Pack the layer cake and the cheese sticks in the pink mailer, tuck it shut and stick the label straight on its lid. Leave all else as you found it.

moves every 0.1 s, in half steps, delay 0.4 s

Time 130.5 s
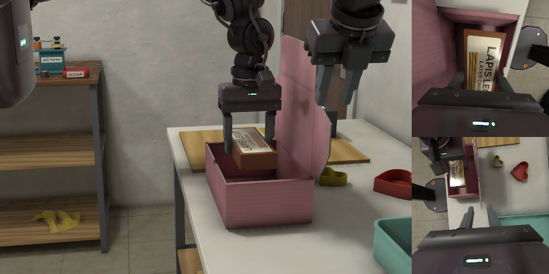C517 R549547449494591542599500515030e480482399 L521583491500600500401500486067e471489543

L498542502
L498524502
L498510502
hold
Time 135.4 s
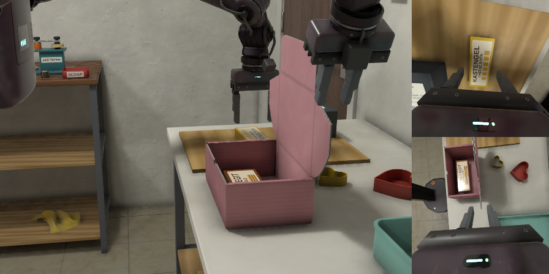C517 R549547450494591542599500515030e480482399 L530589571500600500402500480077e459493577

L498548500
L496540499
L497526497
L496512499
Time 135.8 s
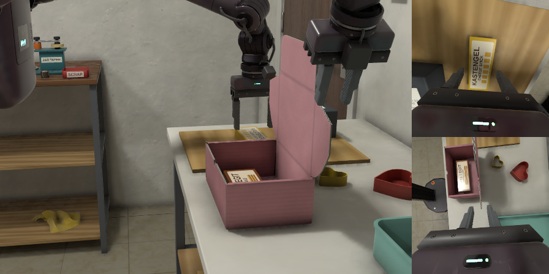C517 R549547450494591542599500515030e480482399 L530594571500600500402500479079e460495577

L496504499
hold
hold
L496498499500500500463
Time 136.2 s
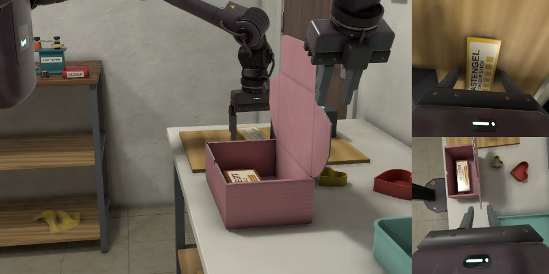C517 R549547450494591542599500515030e480482399 L531602571500600500402500479094e461500576

hold
hold
hold
hold
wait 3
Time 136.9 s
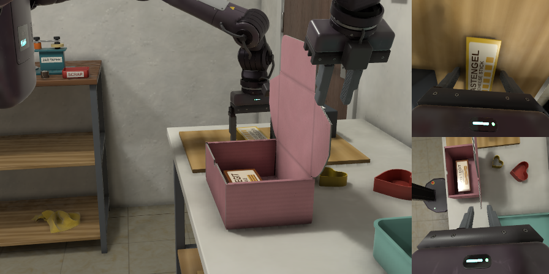C517 R549547450494591542599500515030e480482399 L530603571500600500402500479094e461500576

L498494500
L498472500
L496444499
L491418496
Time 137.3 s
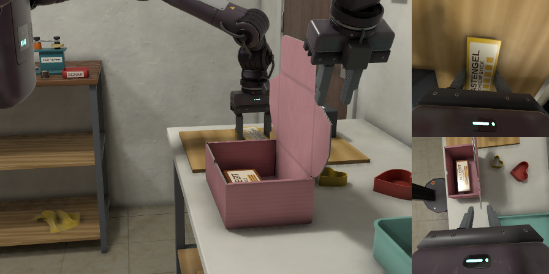C517 R549547450494591542599500515030e480482399 L530602571500600500402500479059e461500576

L485404486
L467414466
L447438447500502500500
L438468430e478474517
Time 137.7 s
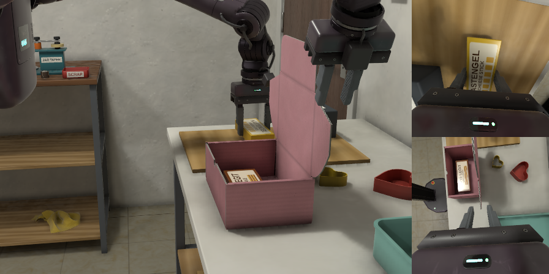C517 R549547450494591542599500515030e480482399 L530595570500600500402500479059e460497577

L439490418500502502500e491486504
L454500407500504502500e509496488
L471502401
L489502397500504500500
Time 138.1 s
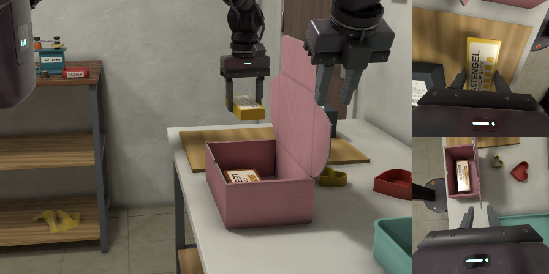C517 R549547450494591542599500515030e480482399 L522578562501600500402501480059e454487582

L499502395
L510500394498502500500
L513500396498502500500
L513498398500504500500
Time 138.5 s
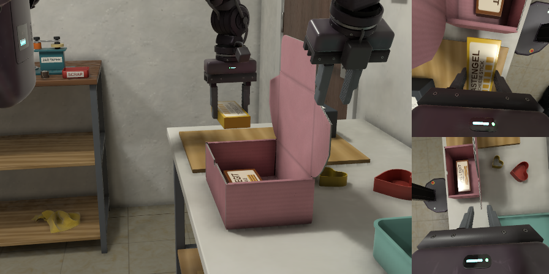C517 R549547450494591542599500515030e480482399 L514579541500600500402500482059e454484581

L513498398
L515500399
L514500403
L509498424
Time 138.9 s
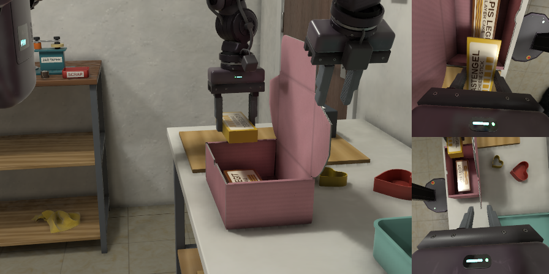C517 R549547450494591542599500515030e480482399 L517579518500600500401500484059e463486568

L505498452
L501498478
L498498491
hold
